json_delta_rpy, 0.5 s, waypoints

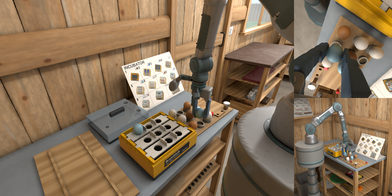R 465 -23 928, 0 0 -100, 86 52 0, 41. Base. Camera -115 449 1420, 82 -30 -49, -37 -93 -5

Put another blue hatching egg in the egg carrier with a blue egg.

{"arm": {"position": {"x": 10.6, "y": 178.0, "z": 54.4}, "rotation": {"roll": -0.1, "pitch": 0.7, "yaw": 0.9}, "grip": 0.42}, "base": {"forward": 0.0, "left": 0.2, "turn_left": 0.0}}
